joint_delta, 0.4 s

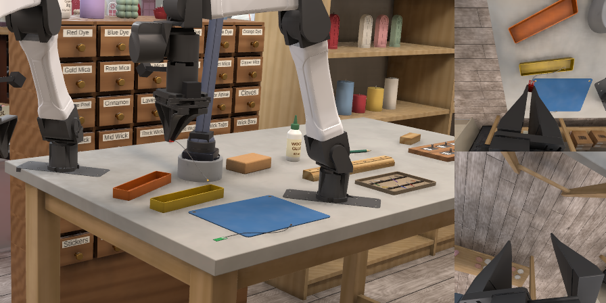R joints 0 28 72 83 90 2, 400 -296 115, -4 0 -100, 3 100 0, 75. L joints 51 17 80 83 90 93, 247 -1 141, 0 1 -100, -67 74 0, 9. Camera 1592 392 432, -95 -20 -22, -22 98 5

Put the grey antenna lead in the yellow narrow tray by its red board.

L501500576425501486497
